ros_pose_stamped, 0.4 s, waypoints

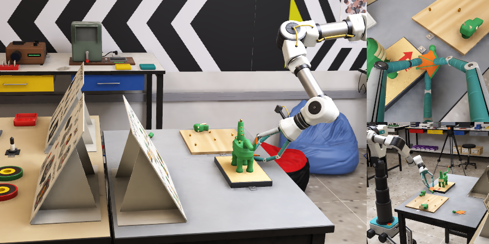R 586 -35 36, 63 -40 -66, -77 -38 -51, 29, tips 0 -21 200, 18 10 200, -18 10 199. Base. Camera 1171 1737 709, -17 -94 -29, -98 17 3
pose: {position: {x: 0.5864, y: -0.0353, z: 0.0364}, orientation: {x: -0.724, y: 0.554, z: -0.410, w: 0.036}}
gripper: {position: 0.0287}
thumb: {thumb_x: 0.0000, thumb_y: -0.0207, thumb_z: 0.1996}
index: {index_x: 0.0179, index_y: 0.0100, index_z: 0.1998}
middle: {middle_x: -0.0182, middle_y: 0.0104, middle_z: 0.1995}
base: {forward: 0.0000, left: 0.0000, turn_left: 0.000}

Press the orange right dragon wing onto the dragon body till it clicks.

pose: {position: {x: 0.5858, y: -0.0339, z: 0.0309}, orientation: {x: -0.724, y: 0.553, z: -0.410, w: 0.037}}
gripper: {position: 0.0132}
thumb: {thumb_x: 0.0000, thumb_y: -0.0122, thumb_z: 0.1996}
index: {index_x: 0.0097, index_y: 0.0051, index_z: 0.1998}
middle: {middle_x: -0.0122, middle_y: 0.0074, middle_z: 0.1996}
